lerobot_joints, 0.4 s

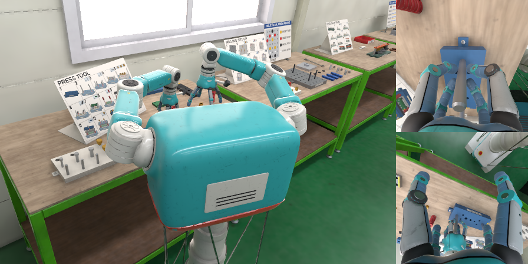R joints 88 41 -52 105 99 -109 -7, 404 -111 227, 0 0 -100, 0 100 0, 126, tips 0 -73 123, 72 0 123, 0 72 123, -72 0 123. L joints 94 11 -77 46 -89 87 -62, 560 6 89, 4 3 -100, -42 -91 -4, 26, tips 0 20 123, 19 0 123, 0 -20 123, -19 0 123. Torso joints 431. Base. Camera -668 366 801, 78 -33 -53, -35 -93 7
{"right_j1.pos": 87.6, "right_j2.pos": 41.3, "right_j3.pos": -52.5, "right_j4.pos": 104.8, "right_j5.pos": 98.9, "right_j6.pos": -108.6, "right_j7.pos": -6.8, "right_grip.pos": 100, "right_thumb_x.pos": 0.0, "right_thumb_y.pos": -72.5, "right_thumb_z.pos": 123.2, "right_index_x.pos": 72.4, "right_index_y.pos": 0.0, "right_index_z.pos": 123.3, "right_middle_x.pos": 0.0, "right_middle_y.pos": 72.4, "right_middle_z.pos": 123.3, "right_ring_x.pos": -72.4, "right_ring_y.pos": 0.0, "right_ring_z.pos": 123.3, "left_j1.pos": 93.7, "left_j2.pos": 11.4, "left_j3.pos": -77.3, "left_j4.pos": 46.2, "left_j5.pos": -89.4, "left_j6.pos": 86.7, "left_j7.pos": -62.0, "left_grip.pos": 21, "left_thumb_x.pos": 0.0, "left_thumb_y.pos": 19.7, "left_thumb_z.pos": 122.7, "left_index_x.pos": 19.4, "left_index_y.pos": 0.0, "left_index_z.pos": 122.6, "left_middle_x.pos": 0.0, "left_middle_y.pos": -19.7, "left_middle_z.pos": 123.3, "left_ring_x.pos": -19.1, "left_ring_y.pos": 0.0, "left_ring_z.pos": 122.6, "t1.pos": 431.3, "forward.pos": 0.0, "left.pos": 0.0, "turn_left.pos": 0.0}

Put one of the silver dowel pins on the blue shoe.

{"right_j1.pos": 87.7, "right_j2.pos": 41.3, "right_j3.pos": -52.5, "right_j4.pos": 104.8, "right_j5.pos": 98.9, "right_j6.pos": -108.6, "right_j7.pos": -6.8, "right_grip.pos": 100, "right_thumb_x.pos": 0.0, "right_thumb_y.pos": -72.5, "right_thumb_z.pos": 123.2, "right_index_x.pos": 72.3, "right_index_y.pos": 0.0, "right_index_z.pos": 123.3, "right_middle_x.pos": 0.0, "right_middle_y.pos": 72.3, "right_middle_z.pos": 123.3, "right_ring_x.pos": -72.3, "right_ring_y.pos": 0.0, "right_ring_z.pos": 123.3, "left_j1.pos": 95.3, "left_j2.pos": 11.8, "left_j3.pos": -76.6, "left_j4.pos": 46.3, "left_j5.pos": -88.6, "left_j6.pos": 88.3, "left_j7.pos": -62.0, "left_grip.pos": 21, "left_thumb_x.pos": 0.0, "left_thumb_y.pos": 20.6, "left_thumb_z.pos": 122.9, "left_index_x.pos": 19.3, "left_index_y.pos": 0.0, "left_index_z.pos": 122.8, "left_middle_x.pos": 0.0, "left_middle_y.pos": -19.7, "left_middle_z.pos": 123.2, "left_ring_x.pos": -19.5, "left_ring_y.pos": 0.0, "left_ring_z.pos": 123.2, "t1.pos": 431.3, "forward.pos": 0.3, "left.pos": 0.0, "turn_left.pos": 0.0}
